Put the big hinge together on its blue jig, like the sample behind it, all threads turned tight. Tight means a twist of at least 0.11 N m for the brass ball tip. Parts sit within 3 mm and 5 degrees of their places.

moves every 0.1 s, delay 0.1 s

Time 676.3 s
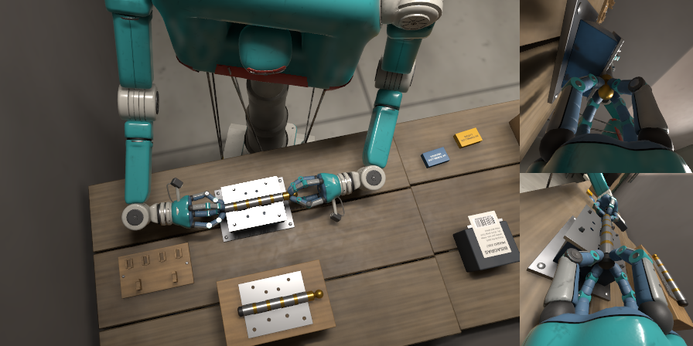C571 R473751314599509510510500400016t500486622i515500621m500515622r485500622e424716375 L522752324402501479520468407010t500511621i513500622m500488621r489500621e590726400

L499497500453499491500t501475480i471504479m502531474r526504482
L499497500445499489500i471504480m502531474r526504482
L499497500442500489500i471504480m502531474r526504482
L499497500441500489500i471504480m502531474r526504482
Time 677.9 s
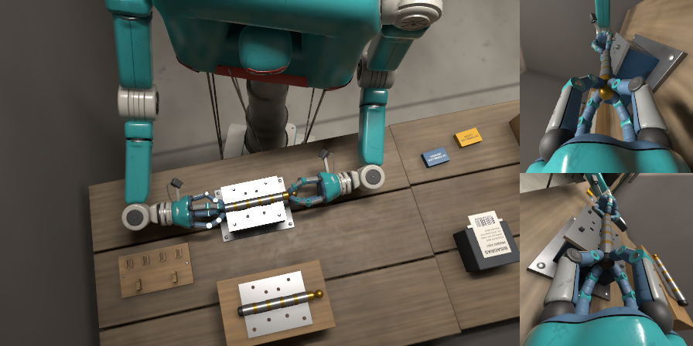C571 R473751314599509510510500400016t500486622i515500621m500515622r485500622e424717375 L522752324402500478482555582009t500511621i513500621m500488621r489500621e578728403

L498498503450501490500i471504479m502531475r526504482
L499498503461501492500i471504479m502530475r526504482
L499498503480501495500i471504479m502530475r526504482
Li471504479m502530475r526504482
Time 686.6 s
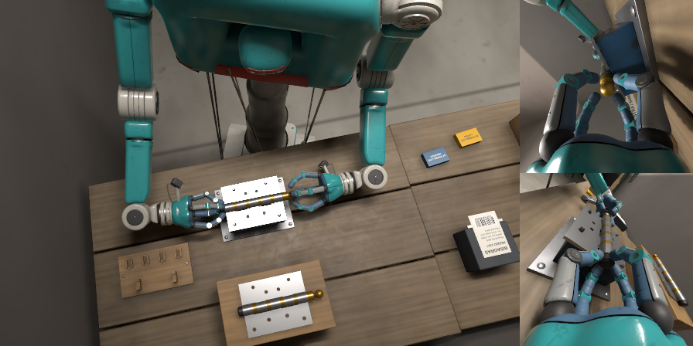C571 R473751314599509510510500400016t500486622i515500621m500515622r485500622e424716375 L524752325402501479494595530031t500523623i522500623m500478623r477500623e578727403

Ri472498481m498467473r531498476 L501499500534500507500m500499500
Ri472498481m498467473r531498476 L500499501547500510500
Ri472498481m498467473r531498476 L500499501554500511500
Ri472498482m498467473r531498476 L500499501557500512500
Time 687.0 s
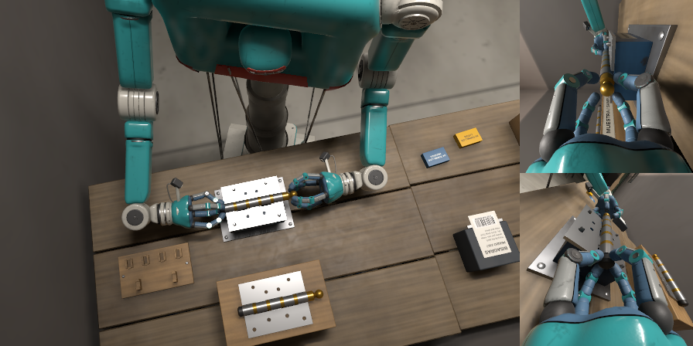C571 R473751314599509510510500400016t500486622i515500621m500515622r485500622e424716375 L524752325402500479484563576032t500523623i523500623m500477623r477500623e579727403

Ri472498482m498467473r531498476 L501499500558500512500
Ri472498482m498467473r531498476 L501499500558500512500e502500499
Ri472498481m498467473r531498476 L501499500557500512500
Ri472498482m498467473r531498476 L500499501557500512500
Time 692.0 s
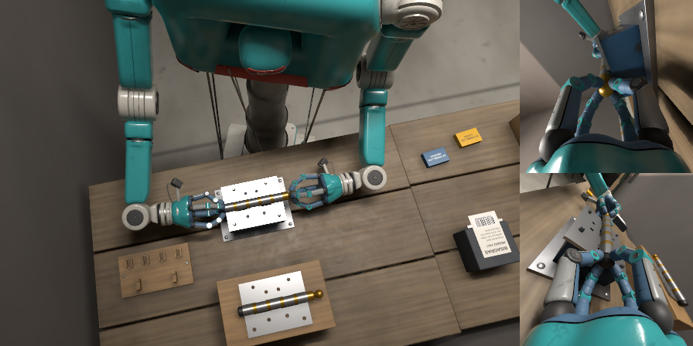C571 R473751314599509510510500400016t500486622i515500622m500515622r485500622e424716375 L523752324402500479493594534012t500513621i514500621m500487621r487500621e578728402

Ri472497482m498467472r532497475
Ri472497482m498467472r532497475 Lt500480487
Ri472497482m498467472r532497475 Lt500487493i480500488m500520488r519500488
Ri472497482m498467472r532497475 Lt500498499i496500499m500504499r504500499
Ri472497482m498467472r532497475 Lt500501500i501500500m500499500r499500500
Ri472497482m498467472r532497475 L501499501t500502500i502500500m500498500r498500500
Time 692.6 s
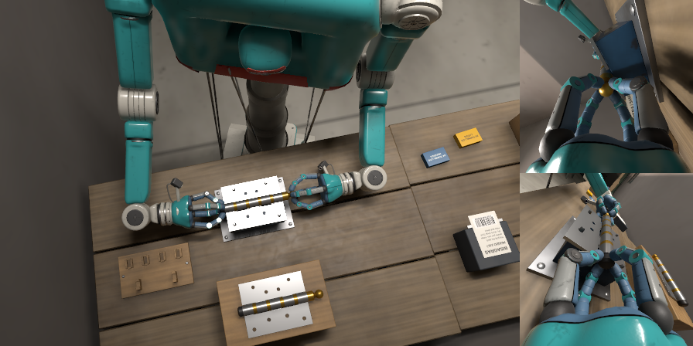C571 R473751314599509510510500400016t500486622i515500622m500515622r485500622e424716375 L523752324402500479494596529014t500514622i514500622m500486622r487500622e578728402

Ri472497482m498467472r532497475 Lt500503499i503500499m500497499r497500499
Ri472497482m498467472r532497475 Lt500505500i505500500m500494500r495500500
Ri472497482m498467472r532497475 Lt500506501i506500501m500493501r493500501
Ri472497482m498467472r532497475 Li505500501
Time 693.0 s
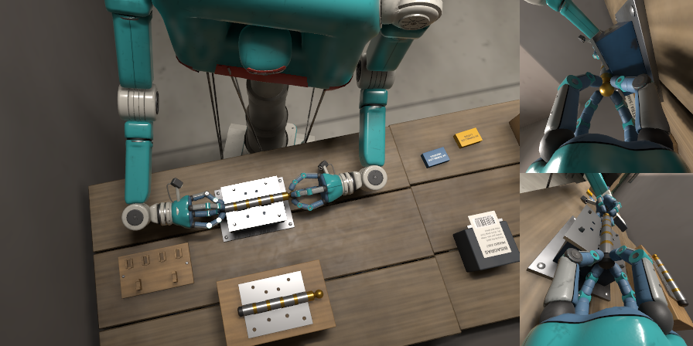C571 R473751314599509510510500400016t500486622i515500622m500515622r485500622e424716375 L523752325402500479494595529021t500518621i517500621m500483622r483500622e578728402

Ri472497482m498467472r532497475 Lt500503501i504500501
Ri472497482m498467472r532497475
Ri472497482m498467472r532497475 L501499501506500501500
Ri472497482m498467473r532497475 L501499501519500503500t500501500m500499500
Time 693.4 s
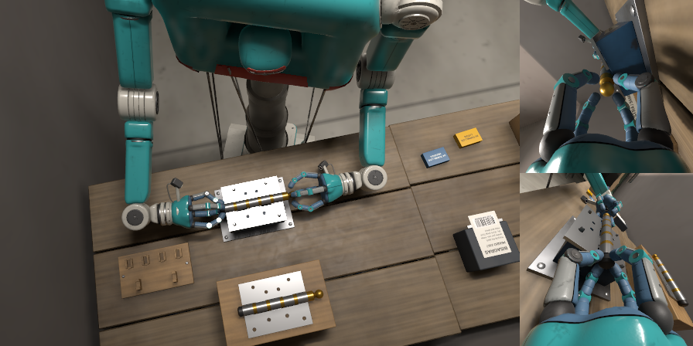C571 R473751314599509510510500400016t500485622i515500622m500515621r485500622e424716375 L523752325402500479494595529031t500522623i522500623m500478623r477500623e578728402

Ri472497482m498467473r532497475 L500499500534500507500
Ri472497482m498467472r532497475 L500499500547500510500
Ri472497482m498467472r532497475 L501499500554500511500
Ri472497482m498467473r532497475 L501498501557500511500e501500500
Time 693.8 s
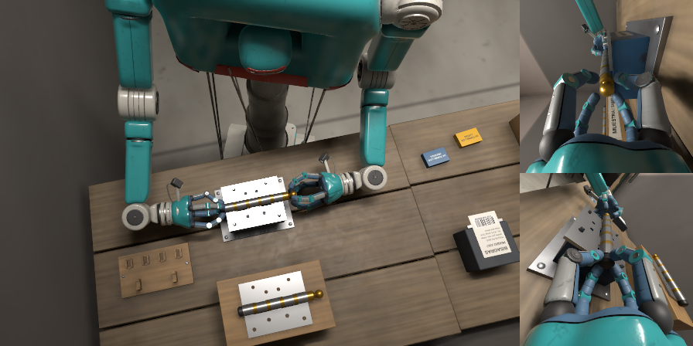C571 R473751314599509510510500400016t500485622i515500622m500515622r485500622e424716375 L523752324402500479486571569033t500523623i523500623m500477623r477500623e579727402

Ri472497482m498467473r532497475 L500498501557500512500
Ri473497482m498467472r532497475 L500499501557500512500
Ri472497482m498467473r532497475 L500499501558500512500
Ri472497482m498467473r532497475 L501499500558500512500
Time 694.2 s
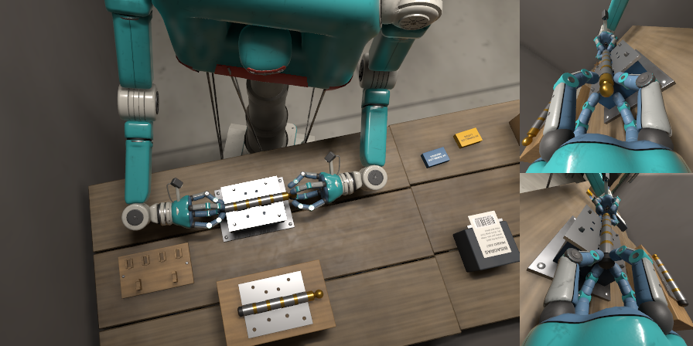C571 R473751314599509510510500400016t500486622i515500622m500515622r485500622e424716375 L523752325402500480480491597033t500523623i523500623m500477623r477500623e580727402

Ri473497482m498467472r532497475 L501499500558500512500
Ri473497482m498467473r532497475 L500499501557500512500
Ri473497482m498467472r532497475 L500499501557500511500
Ri473497482m498467473r532497475 L501499500558500511500
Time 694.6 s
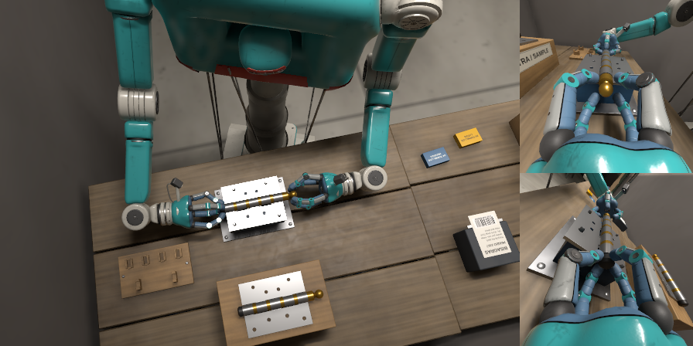C571 R473751314599509510510500400016t500486622i515500622m500515622r485500622e424716375 L523752325402500480489417555033t500523623i523500623m500477623r477500623e582727402

Ri473497482m498467473r532497475 L501498500558499512500
Ri473497482m498467472r532497475 L501499501557499512500
Ri473497482m498467472r532497475 L501499501557500512500
Ri473496482m498467473r532497475 L500499501558500512500
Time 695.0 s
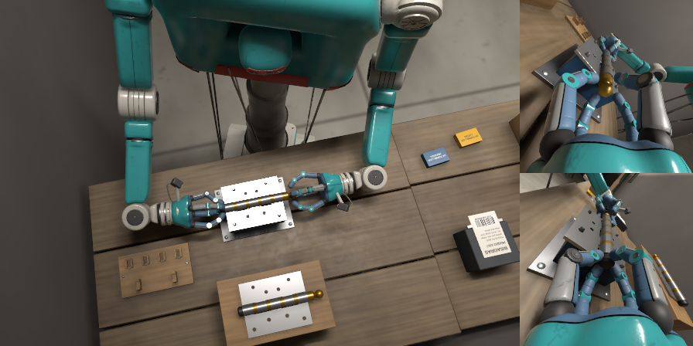C571 R473751314599509510510500400016t500486622i515500622m500515622r485500622e424716375 L523752325402500479506404472033t500523623i523500623m500477623r477500623e585727402

Ri473496482m498467473r532497475 L501499500555500511500
Ri473496482m498467472r532497475 L501499501550500510500
Ri473496482m498467472r532497475 L501499500539500508500
Ri473496482m498467472r532497475 L500499500520500504500
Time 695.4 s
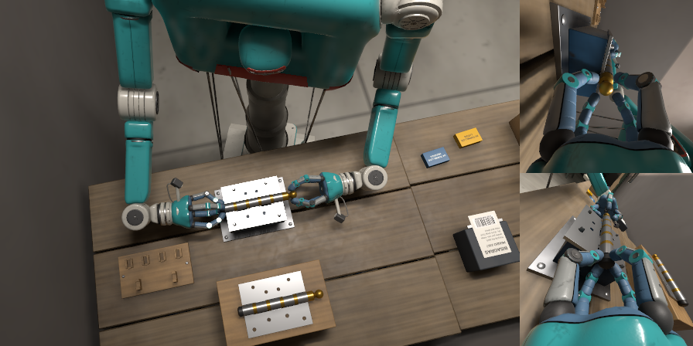C571 R473751314599509510510500400016t500486622i515500622m500515622r485500622e424716375 L523752325402500479519457411033t500523623i523500623m500477623r477500623e589726401

Ri473496482m498467473r532497475
Ri473496482m498467473r532497475
Ri473496483m498467473r532497475
Ri473496483m498467473r532497475 Lt500494500i494500500m500506500r506500500
Ri473496483m498467473r532497475 Lt500489500i489500500m500511500r511500500
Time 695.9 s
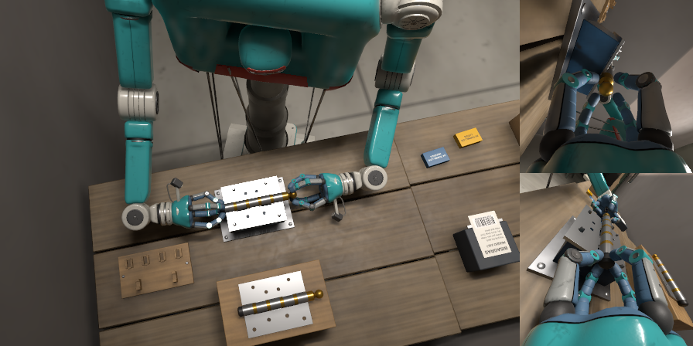C571 R473751314599509510510500400016t500486622i515500622m500515622r485500622e424716375 L523752325402501479520474405033t500523623i523500623m500477623r477500623e590726400

Ri473496483m498467473r532497475 L501499501t500492500i492500500m500508500r507500500
Ri473496483m498467473r532497475 Lt500492496i487500494m500513494r513500494
Ri473496483m498467473r532497475 Lt500501500i499500500m500504500r504500500
Rt500522485i473496483m498467473r532497475 Lt500491496i487500494m500512494r512500494
Ri473496483m498467473r532497475 Lt500482490i475500484m500524485r524500485
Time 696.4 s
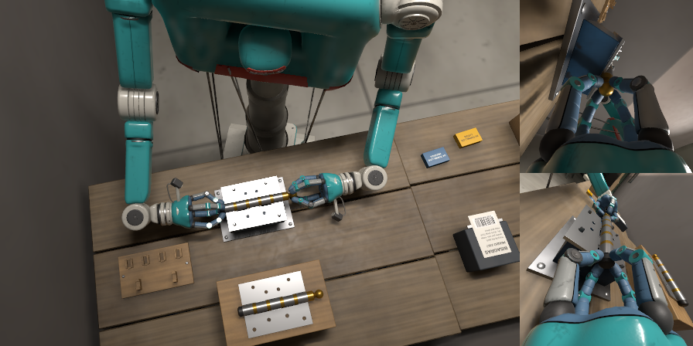C571 R473751314599509510510500400016t500486622i515500622m500515622r485500622e424716375 L523752325402501479520474405016t500516623i515500623m500486623r486500623e590726400

Ri473496483m498467473r532497475 Lt500481489i474500483m500525483r525500483
Ri473496483m498467473r532497475 L501498501495500499500t500480488i472500480m500527481r527500481
Ri473496483m498467473r532497475 L501498501481500496500i472500481
Ri473496483m498467473r532497475 L501499501466500493500t500482489i474500482m500525483r525500483
Ri473496483m498467473r532497475 L501499501453500491500
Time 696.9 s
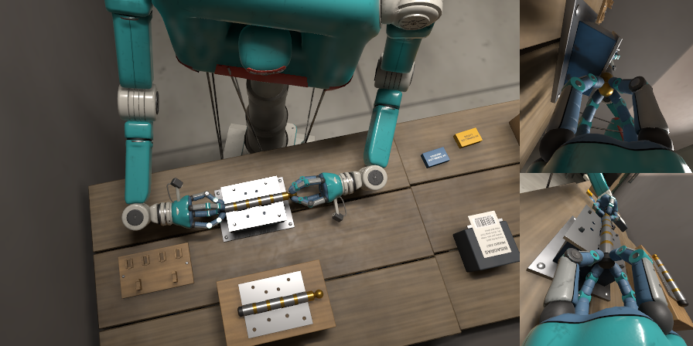C571 R474751314599509510510500400016t500486622i515500622m500515622r485500622e424716375 L523752325402501479519462409013t500513622i514500622m500487622r487500622e589726401

Ri473496483m498467473r532497475 L501499501446500489500t500483490i475500484m500524484r523500485
Ri473496483m498467473r532497475 L501499500443500488500
Ri473496483m498467473r532497475 L501498501442501488500
Ri473496483m498467473r532497475 L501498501442501489500
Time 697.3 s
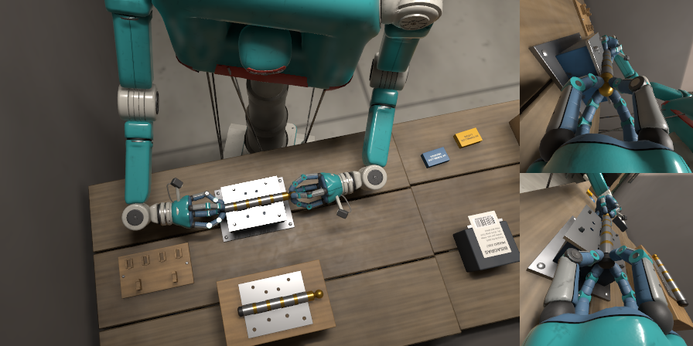C571 R473751314599509510510500400016t500486622i515500622m500515622r485500622e424716375 L523752325402501479508408462013t500513622i514500622m500487622r487500622e586727402

Ri473496483m498467473r532497475 L501498500442500489500t500482489i474500482m500526482r525500483
Ri473496483m498467473r532497475 L501499500442500488500
Ri473496483m498467473r532497475 L501499501442500488500t500483490i475500484m500524484r523500485
Ri473496483m498467473r532497475 L501498501442500488500
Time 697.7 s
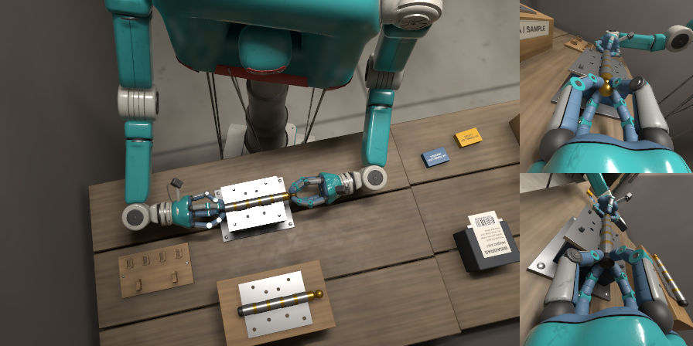C571 R473751314599509510510500400016t500486622i515500622m500515622r485500622e424716375 L523752324402500479490412546013t500513622i514500622m500487622r487500622e583727402

Ri473496483m498467473r532497475 L501498501443500488500
Ri473496483m498467473r532497475 L501499501443501488500e492501500
Ri473496483m498467473r532497475 L501499501442501489500
Ri473496483m498467473r532497475 L501498501442500489500
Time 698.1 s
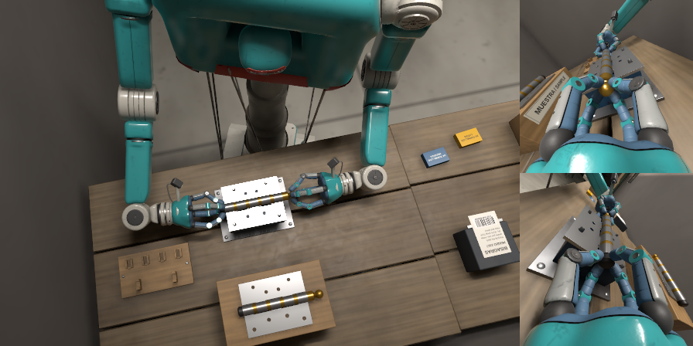C571 R474751314599509510510500400016t500486622i515500622m500515622r485500622e424716375 L523752325402501479480481596013t500513622i514500622m500487622r487500622e580727402

Ri473496483m498467473r532497475 L500498501442500488500t500482489i474501483m500526483r525501483
Ri473496483m498467473r532496475 L500499501442500488500
Ri473496483m498467473r532496475 L501499501444500489500r525501483
Ri473496483m498467473r532496475 L501498501450500490500t500483490i476501484m501524484r523501485
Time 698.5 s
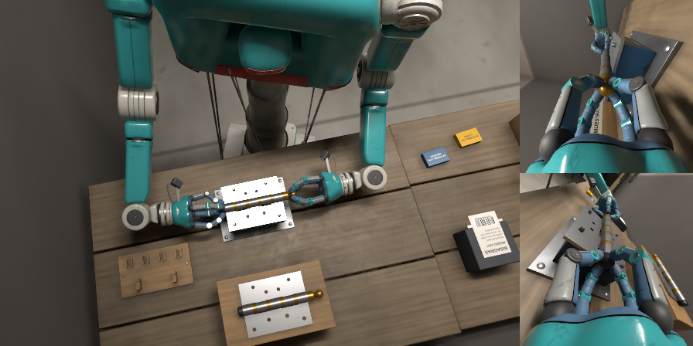C571 R474751314599509510510500400016t500486622i515500622m500515622r485500622e424716375 L523752324402500479484564575013t500513622i514500622m500487622r487500622e578728403

Ri473496483m498467473r532496475 L500498501461500492500t500482489i474501483m501525483r525501483
Ri473496483m498467473r532496475 L500499501480500495500t500483490i476501484m501524484r523501485
Ri473496483m498467473r532496475 Li476501484m501524484r523501485
Ri473496483m498467473r532496475 L501498501499500500500i476501484m501524484r523501485
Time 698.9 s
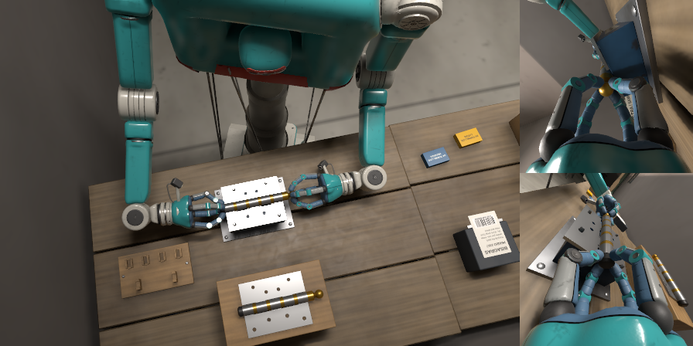C571 R474751314599509510510500400016t500486622i515500622m500515622r485500622e424716375 L523752324402501479494595530013t500513622i514500622m500487622r487500622e578728403

Ri473496483m498467473r532496475
Ri473496483m498467473r532496475 Lt500482489i474501483m501525483r525501483
Ri473496483m498467473r532496475 Lt500489494i483501491m500516491r516501491
Ri473496483m498467473r532496475 Lt500498499i497500499m500503499r503500499
Ri473496483m498468473r532496475 Lt500501500i501500500m500499500r499500500
Ri473496483m498468473r532496475 L500499501t500502500i502500500m500498500r498500500
Ri473496483m498468473r532496475 Lt500503499i503500499m500497499r497500499
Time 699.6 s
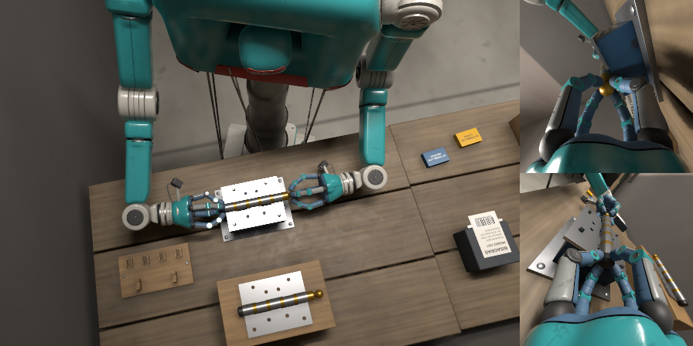C571 R474751314599509510510500400016t500486622i515500622m500515622r485500622e424716375 L523752324402501479494596529017t500516623i515500623m500485623r485500623e578728403

Ri473496483m498468473r532496475 Lt500506500i506500500m500493500r494500500
Ri473496483m498468473r532496475 Lt500507500i506500500r492500500
Ri473496483m498468473r532496475 Lt500505501i505500501m500494501
Ri473496483m498468473r532496475 Lr497500501
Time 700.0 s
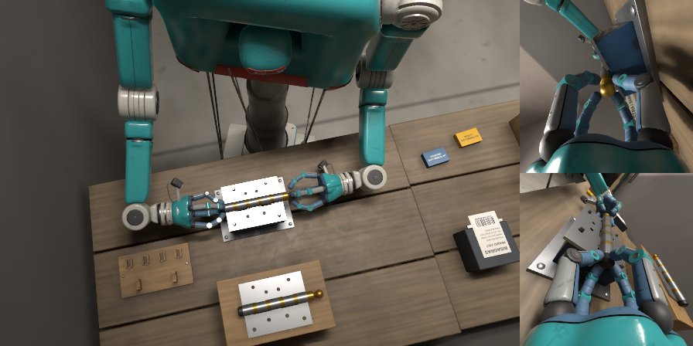C571 R474751314599509510510500400016t500486622i515500622m500515622r485500622e424716375 L523752325402501479494596529029t500522623i521500623m500479623r479500623e578728403

Ri473496483m498468473r532496475
Ri473496483m498468473r532496475 L501499500506500501500i501500500
Ri473496483m498468473r532496475 L501499500519500504500i501500500
Ri473496483m498468473r532496475 L501499501534500507500
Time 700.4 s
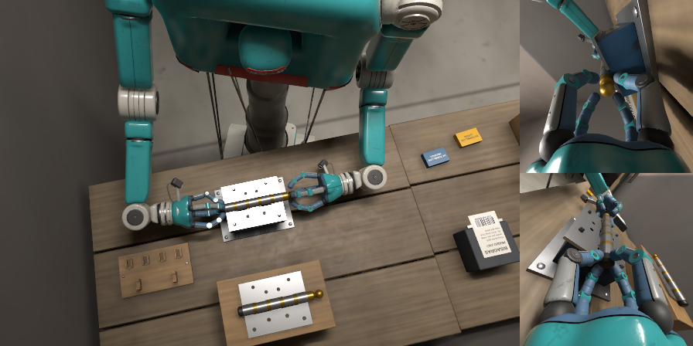C571 R474751314599509510510500400016t500486622i515500622m500515622r485500622e424716375 L523752324402501479493593536032t500523623i522500623m500477623r477500624e578728403

Ri473496483m498468473r532496475 L500499501547500510500
Ri473496483m498468473r532496475 L500499500554500511500
Ri473496483m498468473r532496475 L501499500557500512500
Ri473496483m498468473r532496475 L501499501558500512500
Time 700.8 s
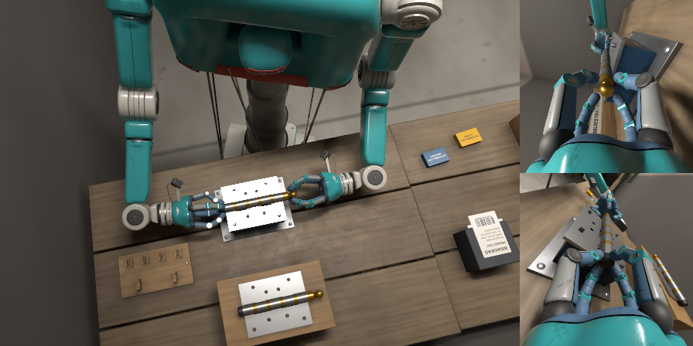C571 R474751314599509510510500400016t500486622i515500622m500515622r485500622e424716375 L523752324402501479482544588033t500523623i523500623m500477623r477500624e579728402

Ri473496483m498468473r532496475 L501499501558500512500
Ri473496483m498468473r532496475 L501498500558500512500
Ri473496483m498468473r532496475 L500498500558500512500e501500500
Ri473496483m498468473r532496475 L500499501558500512500
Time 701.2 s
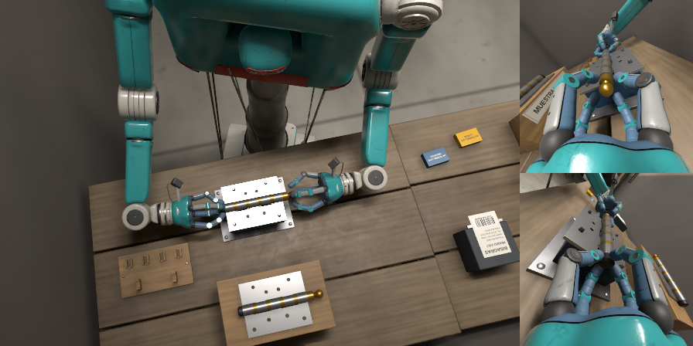C571 R474751314599509510510500400016t500486622i515500622m500515621r485500622e424716375 L523752324402500479481458589033t500523623i523500623m500477623r477500624e581727402

Ri473496483m498468473r532496475 L500499501558500512500
Ri473495483m498468473r532496475 L501499501557500512500
Ri473495483m498468473r532496475 L501499500557500512500
Ri473495483m498468473r532496475 L501499500556500511500
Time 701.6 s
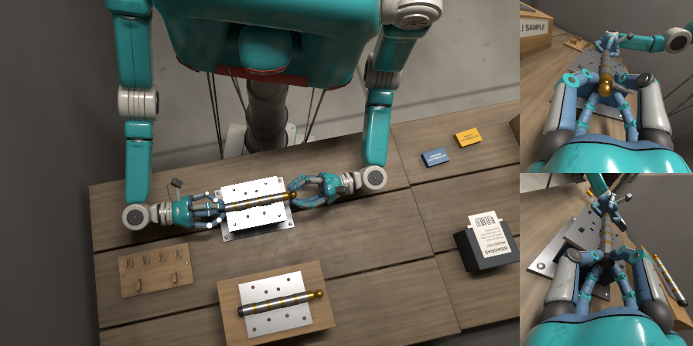C571 R474751314599509510510500400016t500485622i515500622m500515621r485500622e424716375 L523752325402500479495403524033t500523623i523500623m500477623r477500624e583727402

Ri473495483m498468473r532496475 L500498501550500510500
Ri473495483m498468473r532496475 L501499501539500508500
Ri473495483m498468473r532496475 L501499501521500504500
Ri473495483m498468473r532496475
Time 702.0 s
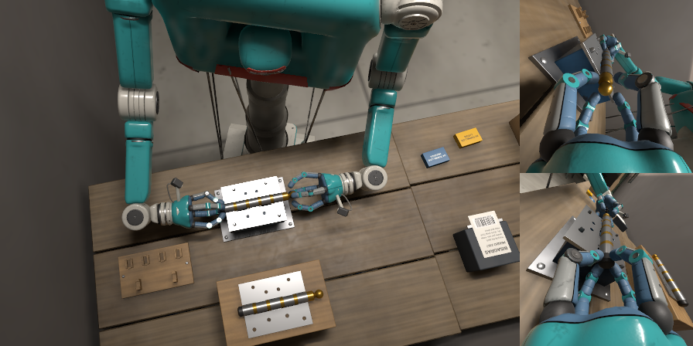C571 R474751314599509510510500400016t500486622i515500622m500515621r485500622e424716375 L524752325402500479508409459033t500523623i523500623m500477623r477500624e586727401

Ri473495483m498468473r532496475
Ri473495483m498468473r532496475
Ri473495483m498468473r532496475 L500499500t500493500i493500500m500506500r508500500
Ri473495483m498468473r532496475 Lr507500499
Ri473495483m498468473r532496474 Lt500490496i486500494m500514494r515500493
Ri473495484m498468474r532496475 Lt500495500i495500500m500505500r505500500
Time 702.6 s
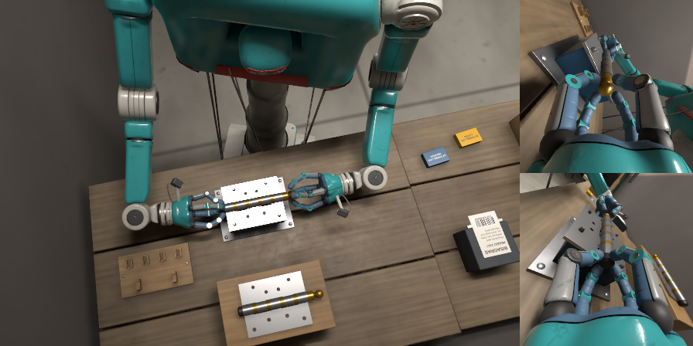C571 R474751314599509510510500400016t500485622i515500622m500515621r485500622e424716375 L523752325402500479509410458024t500518623i519500623m500480623r481500624e586727401

Ri473495484m498468474r532496475 Lt500497501i501500501m500501501r502500501
Ri473495483m498468473r532496475 Lt500496498i492500496m500507497r506500497
Ri473495483m498468473r532496475 Lt500486491i477500486m500522486r521500486
Ri473495483m498468473r532496475 Lt500483487i472500480m500527480r526500480
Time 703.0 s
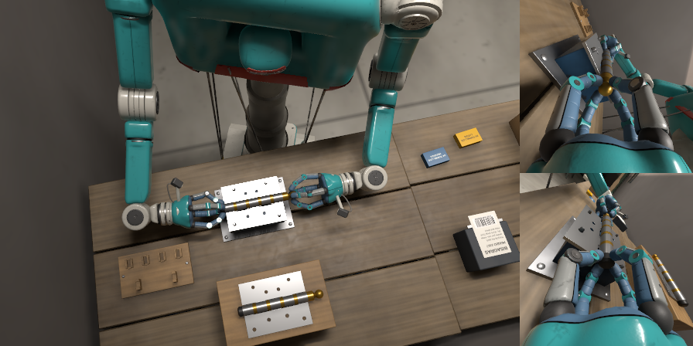C571 R474751314599509510510500400016t500486622i515500622m500515622r485500622e424716375 L523752325402500479509410458016t500514623i516500623m500484623r486500623e586727401

Ri473495483m498468473r532496475 L501499501494500499500t500485490i475500483m500524483r523500484
Ri473495483m498468473r532496475 L501499501480500496500m500524485
Ri473495483m498468473r532496475 L502499501466500493500t500483489i473500481m500526482r525500482
Ri473495483m498468473r532496475 L502499501453500491500
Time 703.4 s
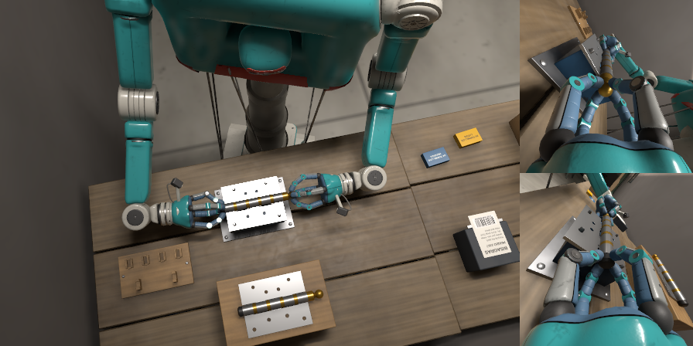C571 R474751314599509510510500400016t500486622i515500622m500515621r485500622e424716375 L523752324402500479506405470013t500513621i514500621m500486621r488500621e585727401

Ri473495483m498468473r532496474 L502499501445500489500
Ri473495484m498468474r532496475 L502498500443500488500t500481488i470500478m500529479r528500479
Ri473495484m498468474r532496475 L501498501442500488500t500480486i469500476m500530477r529500477
Ri473495483m498468473r532496474 L501499501442500488500
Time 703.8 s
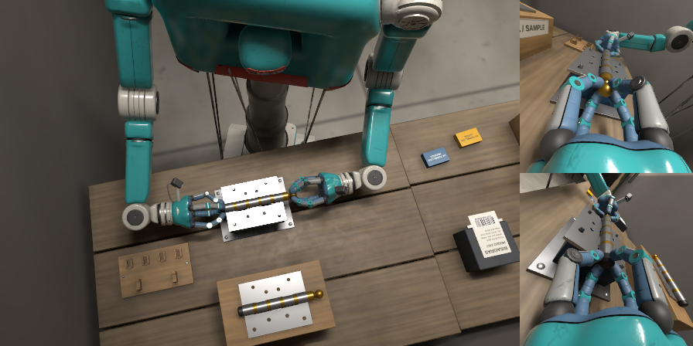C571 R474751314599509510510500400016t500485622i515500622m500515622r485500622e424716375 L523752324402501479490411545013t500513621i514500621m500486621r488500621e583727402

Ri473495483m498468473r532496474 L501499501442500489500t500484490i474500482m500525483r524500483
Ri473495483m498468473r532496474 L501499501442501488500t500487492i478500486m500522486r521500486
Ri473495484m498468474r532496475 L501498501442501488500t500485490i475499482m500525483r524499483
Ri473495484m498468474r532496475 L501498501442500488500t500486491i476499484m500523484r522499484
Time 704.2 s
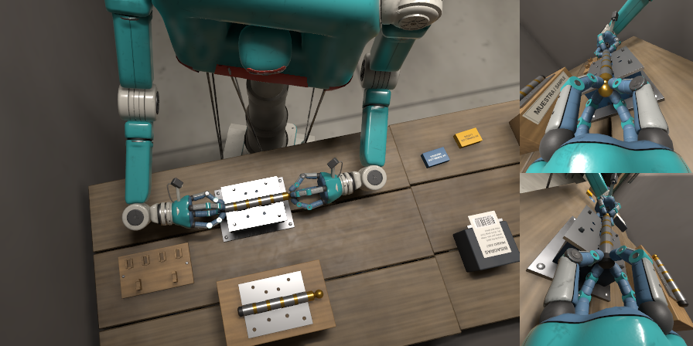C571 R474751314599509510510500400016t500485622i515500622m500515621r485500621e424716375 L523752324402501479480480596013t500513621i514500621m500486621r487500621e581727402

Ri473495484m498468474r532496475 L501498501442500489500t500484489i473499481m500526481r525499481
Ri473495484m498468474r532496475 L501498501442500488500t500481487i471499478m500529478r528499478e493500500
Ri473495484m498468474r532496475 L501498501444500488500i469499477m500530477r529499477
Rt500523484i473495483m498468473r532496474 L501498501448500489500
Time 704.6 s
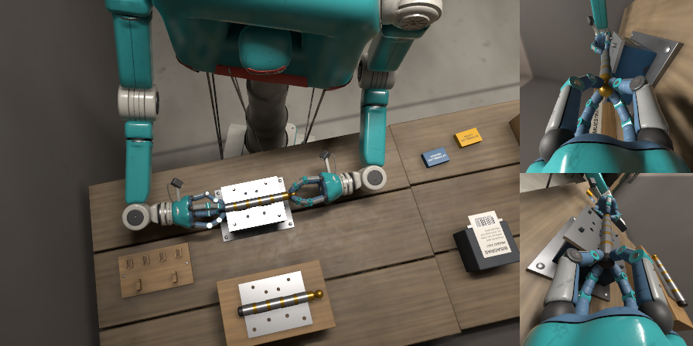C571 R474751314599509510510499401017t500485622i515500622m500515622r485500622e424716375 L523752324402501479484563576013t500513621i514500621m500486621r487500621e578728403

Rt500522485i473495483m498468474r532496475 L501498501459501492500t500480487i470499477
Ri473495482m498468473r532496475 L501498501478501496500
Ri473495483m498468474r532496475
Ri473495483m498468474r532496475
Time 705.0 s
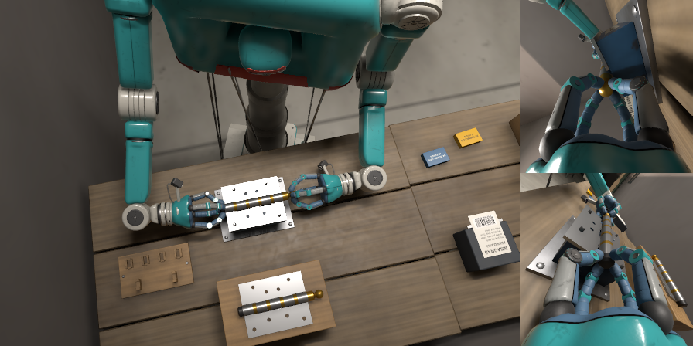C571 R474751314599509510510499401016t500485622i515500622m500515621r486500621e424716375 L523752324402501479494595531013t500513621i514500621m500486621r487500621e577728402

Ri472495482m498468474r531496475
Ri472495482m498468474r531496475
Ri472495482m499468474r531496475
Rt500514492i482498491m499479486r521498487 Lt500487492i480500488m500519488r520500487
Rt500502499i496499499m500496498r504499498 Lt500498499i496500499m500504499r504500499
Rt500499500i501500500m500501500r499500500 Lt500501500i501500500m500499500r499500500
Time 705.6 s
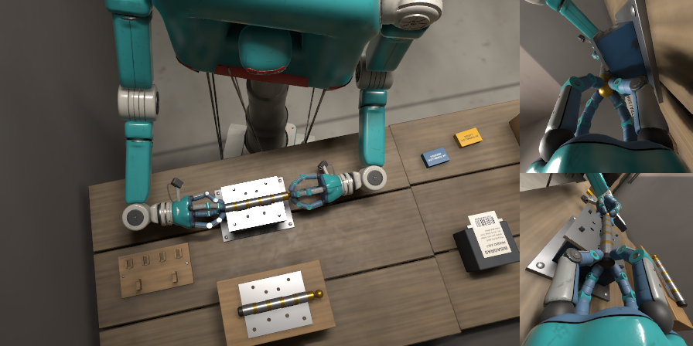C571 R474751314599509510510499401017t500485622i516500622m500515622r486500622e424716375 L523752324402501479494595530013t500513621i514500621m500486621r487500621e577728402

Rt500497500i501500500m500502500r497500500 Lt500502500i502500500m500498500r498500500
Rt500497500i503500500m500503500r497500500 Lt500503499i503500499m500497499r497500499
Rt500494500i507500500m500506500r494500500 Lt500506500i506500500m500494500r494500500
Rt500491501i511500500m500509501r489500501 Lt500511501i510500501m500490501r488500501
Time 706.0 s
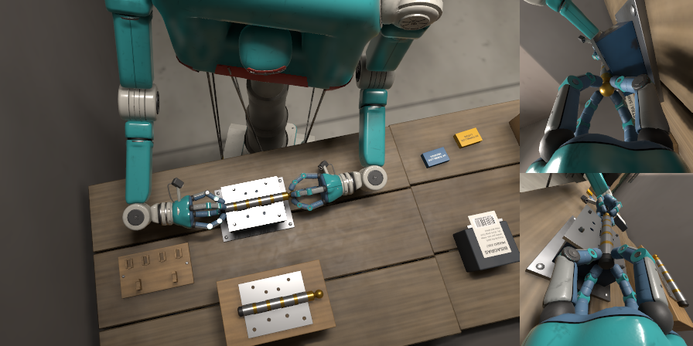C571 R474751314599509510510500400024t500481622i519500623m500519622r482500622e425716375 L523752324402500480494595529020t500517621i517500621m500484621r483500621e578728402

Ri508500500r488500501 Lm500491502
Rr488500502 Lt500506501i507500501m500493501r493500501
Rr491500501 Lm500496501
Rt500499500
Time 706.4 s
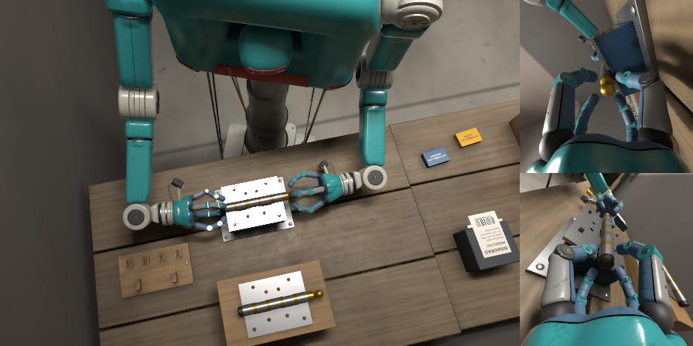C571 R474751314599509510510500400040t500473623i527500623m500526623r471500623e425716375 L523752325402500480494596529039t500527623i526500623m500474623r473500623e578728402

Rm500501500r496500501
Rr498500501
Rr500500501
R496498500 L504499501
R488497499r502500500 L513499503
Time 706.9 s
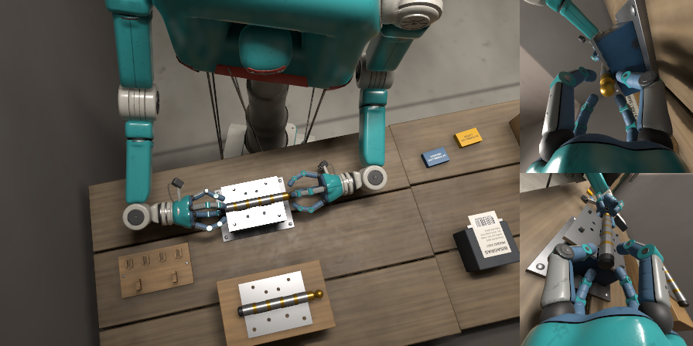C571 R474751314599509510510500400041t500473623i528500623m500527623r468500623e424716375 L523752325402500480494595529041t500527623i527500623m500473623r473500623e578728402

R480493499499500502500r504500499 L519495506501499497500
R478484500498500508500 L520485508502499492500
R480475502497500513500 L518475510502500487500
R485470504497500516500r502500500 L515470510503500484500
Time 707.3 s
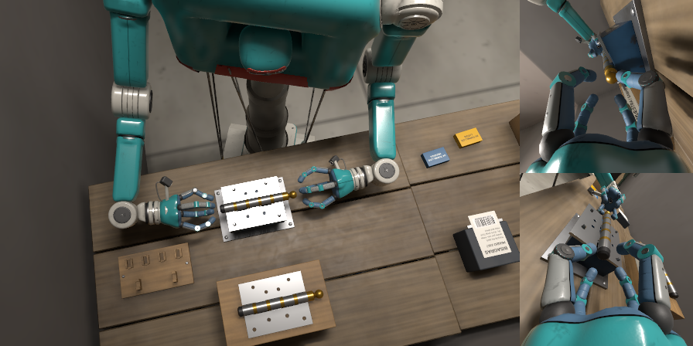C571 R466747314598518510510499401041t500473623i528500623m500527623r471500623e420717377 L531748327403509479502595531041t500527623i527500623m500473623r473500623e582727406

R488469504497500516500 L511469509504499483500e517495513
R490469503496500516500 L509469509504499483500
R491472503496500515500 L508472508503500485500
R493478503497500511500 L506478506502500489500
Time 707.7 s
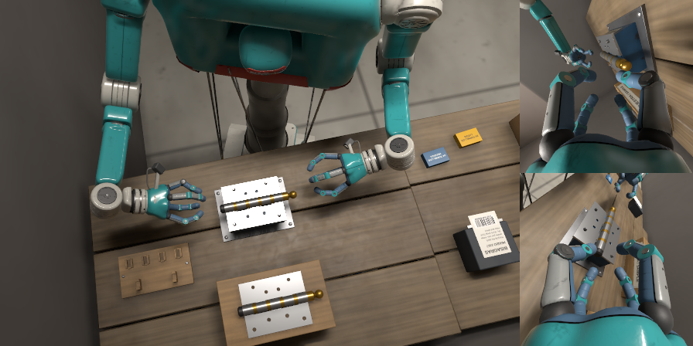C571 R460734315590542508511496401041t500473623i528500623m500527623r472500623e412718383 L535736331408535480526590536041t500527623i527500623m500473623r473500623e591724412

R496485502499500507500 L504486504501500493500
R498493501 L502493501501500497500
hold
R500499500
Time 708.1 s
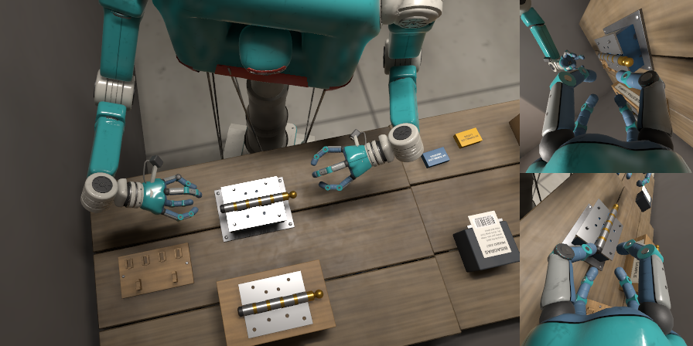C571 R458730316586550507511496401041t500473623i528500623m500527623r472500623e408716383 L537731332412543481534586538041t500527623i527500623m500473623r473500623e595723411

R500498500499500500500 L500499501
hold
hold
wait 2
R500500500
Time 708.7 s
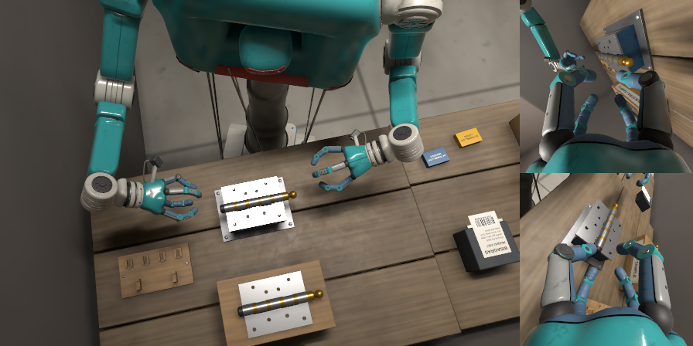C571 R458730316586550507511495401041t500473623i528500623m500527623r472500623e408716383 L537731333412543481534586538041t500527623i527500623m500473623r473500623e595723411

hold
hold
R500498500
hold
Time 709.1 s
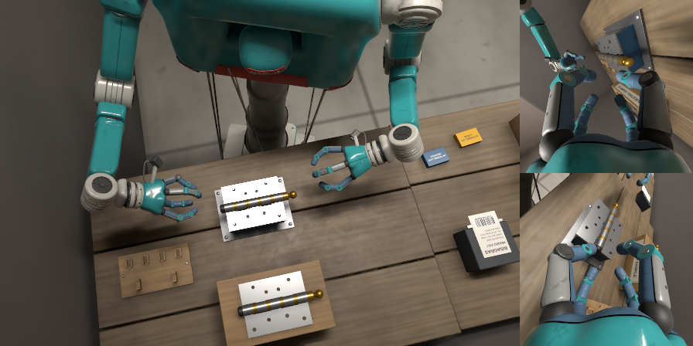C571 R458730316586550507511495401041t500473623i528500623m500527623r472500623e408716383 L537731333412543481534586538041t500527623i527500623m500473623r473500623e595723411

hold
hold
hold
hold
